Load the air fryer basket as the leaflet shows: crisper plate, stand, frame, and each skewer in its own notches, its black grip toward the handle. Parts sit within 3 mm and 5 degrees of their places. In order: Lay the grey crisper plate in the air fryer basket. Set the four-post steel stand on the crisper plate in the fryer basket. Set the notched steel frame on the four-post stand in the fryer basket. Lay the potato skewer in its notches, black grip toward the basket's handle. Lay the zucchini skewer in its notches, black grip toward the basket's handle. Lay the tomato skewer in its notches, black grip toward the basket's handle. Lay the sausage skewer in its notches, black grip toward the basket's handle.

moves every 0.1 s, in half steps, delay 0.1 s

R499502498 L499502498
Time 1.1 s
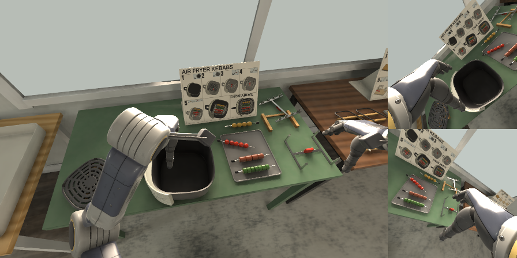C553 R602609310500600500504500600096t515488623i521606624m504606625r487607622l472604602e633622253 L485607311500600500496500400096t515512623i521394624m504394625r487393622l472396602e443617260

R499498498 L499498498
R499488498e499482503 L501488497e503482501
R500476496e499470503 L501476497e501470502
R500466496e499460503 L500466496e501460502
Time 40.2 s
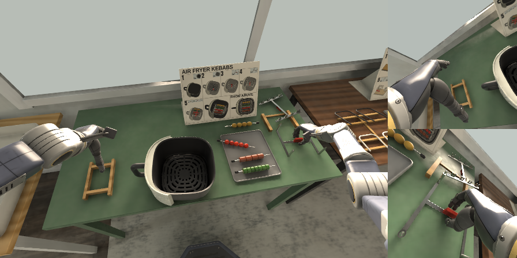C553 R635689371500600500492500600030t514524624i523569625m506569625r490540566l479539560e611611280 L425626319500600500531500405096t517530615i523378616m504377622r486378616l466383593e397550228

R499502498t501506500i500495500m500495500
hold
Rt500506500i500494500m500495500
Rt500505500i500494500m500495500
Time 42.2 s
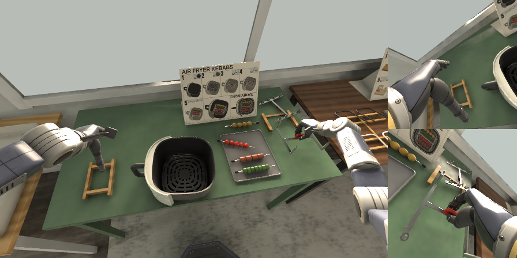C553 R626675368500600500493500600007t515535624i524557626m506558625r490540558l478541553e615618267 L425626319500600500531500405096t517530615i523378616m504377622r486378616l466383593e397550228

R395450465r500501499l500501498
R390456464
R390458464
R392458462498500501500r500501499
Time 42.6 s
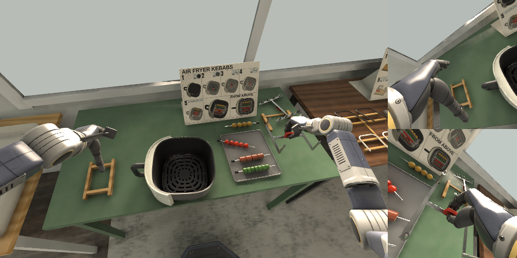C553 R606665362500600500493500600007t515535624i524557626m506558625r490541557l478542551e609626258 L425626319500600500531500405096t517530615i523378616m504377622r486378616l466383593e397550228

R392458462e476514494
R390458464e479508501
R392458463e480506510
R392460462499502503500e480504516
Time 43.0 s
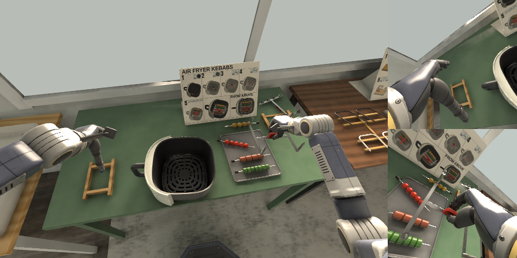C553 R578654354500600500493500600007t515535624i524557626m506558625r490542556l478542551e603629257 L425626319500600500531500405096t517530615i523378616m504377622r486378616l466383593e397550228

R390464462e479500525
R390470462e478496532
R389480460e475496535
R389488460e470494539
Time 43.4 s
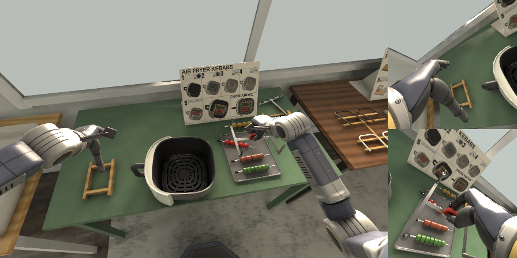C553 R556648347499600500494500600007t515535624i524557626m506558625r490542556l478542551e598630262 L424626319500600500531500405096t517530615i523378616m504377622r486378616l466383593e397550228

R387494461500500500500e465492543
R387498461e460488547
R386500459e455484551
R386500459e447480552
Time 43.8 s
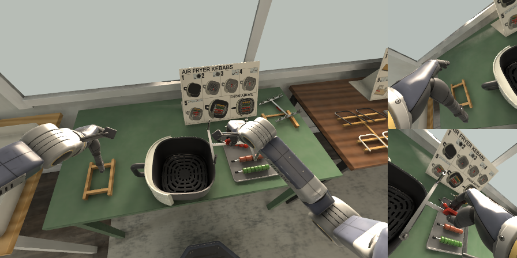C553 R527646338499600500494500600007t515535624i524557626m506558625r490542556l478542551e589628271 L424626319500600500531500405096t517530615i523378616m504377622r486378616l466383593e397550228

R387502461498502501500e436478552
R389502460e429474550
R392502462e426474543
R401506464501500502500e428474531
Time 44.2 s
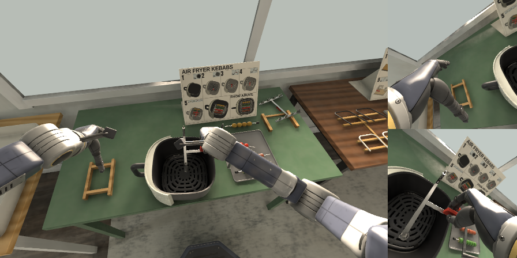C553 R502647330500600499496501600007t515535624i524557626m506558625r490542556l478542551e574623281 L424626319500600500531500405096t517530615i523378616m504377622r486378616l466383593e397550228

R428514474
R457520482
R481518490
R497510497
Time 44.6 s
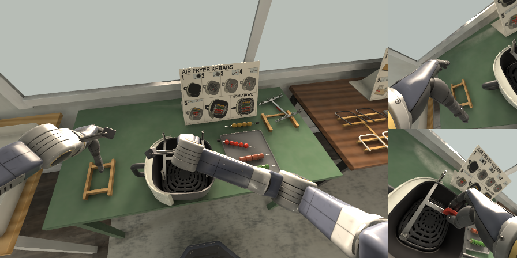C553 R490650326499600499496501600007t515535624i524557626m506558625r490542556l478542551e566621282 L424626319500600500531500405096t517530615i523378616m504377622r486378616l466383593e397550228

R502506499t503512496i498492497m500494497r499501500
R502502499
hold
hold
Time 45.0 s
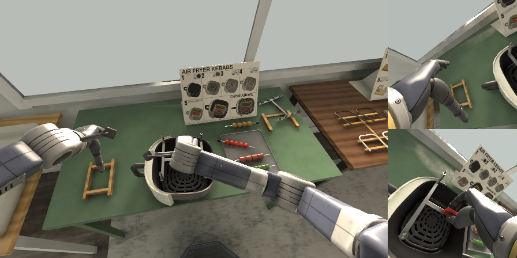C553 R490651326499600499496501600007t515535624i523557626m506558625r490543556l478542551e566621282 L424626319500600500531500405096t517530615i523378616m504377622r486378616l466383593e397550228

hold
hold
R506500498
R506500498
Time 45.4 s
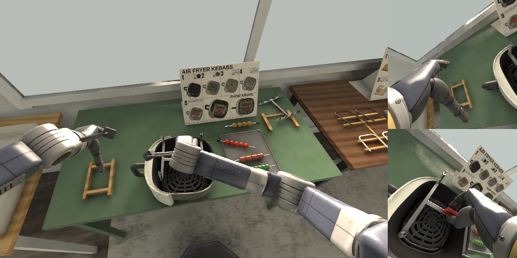C553 R490651326499600499496501600007t515535624i523557626m506558625r490543556l478542551e566621282 L424626319500600500531500405096t517530615i523378616m504377622r486378616l466383593e397550228

hold
hold
R503512497502500499500
R502526495504502499500
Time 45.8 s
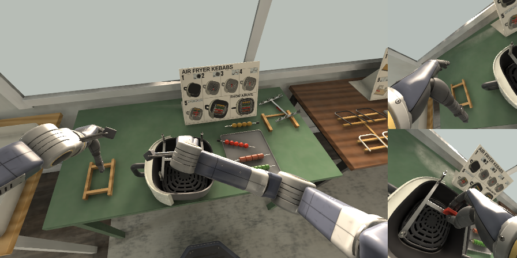C553 R490651326499600499496500600007t515535624i523557626m506558625r490543556l478542551e567622282 L424626319500600500531500405096t517530615i523378616m504377622r486378616l466383593e397550228

R504548494504502500500
R504566494504500500500
R505580496
R501584497e504510488
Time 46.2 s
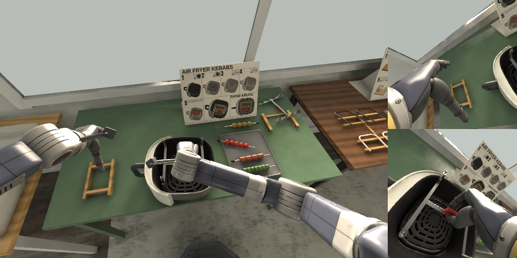C553 R490665325500600502496498600007t515535624i523557626m506557625r490543556l478542551e568625277 L424626319500600500531500405096t517530615i523378616m504377622r486378616l466383593e397550228

R501582497e501508491
R502576499e498506490
R502556499
R504532499
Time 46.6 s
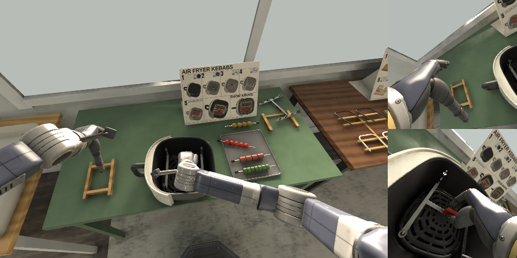C553 R490681325500600502496498600007t515535624i523557626m506557625r490543556l478542551e568627274 L424626319500600500531500405096t517530615i523378616m504377622r486378616l466383593e397550228

R503522497
R501520497
R502512499
R502506499
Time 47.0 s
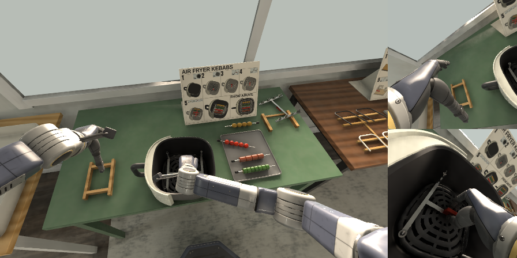C553 R490686325499600502496498600007t515535624i523557626m506557625r490543556l478542551e567627274 L424626319500600500531500405096t517530615i523378616m504377622r486378616l466383593e397550228

R502502499
hold
hold
hold
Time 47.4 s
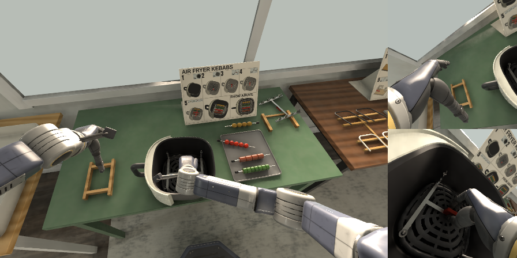C553 R490686325499600502496498600007t515535624i523557626m506557625r490543556l478542551e567627274 L424626319500600500531500405096t517530615i523378616m504377622r486378616l466383593e397550228

Rt501512496m500495498
hold
hold
R502502499t501506499i500496499m500498499
Rt501500500i500501500m499500500
